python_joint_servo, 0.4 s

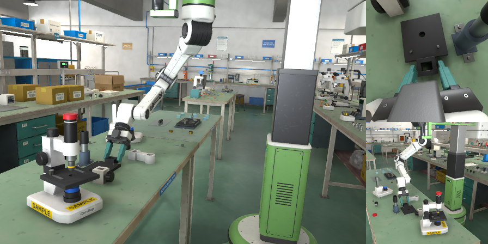R joints 53 59 -141 116 35 -33 2, 626 196 23, 2 58 -82, 100 -4 -1, 53. Torso joints 571. Base. Camera 40 1289 422, 25 -95 -19, -96 -26 5
arm.servo_j([0.921, 1.024, -2.453, 2.020, 0.607, -0.579, 0.035])
arm.gripper.move(0.053)
torso.move(0.571)
base.move(0.000, 0.000, 0.000)

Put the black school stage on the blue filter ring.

arm.servo_j([0.922, 1.025, -2.454, 2.019, 0.607, -0.576, 0.033])
arm.gripper.move(0.033)
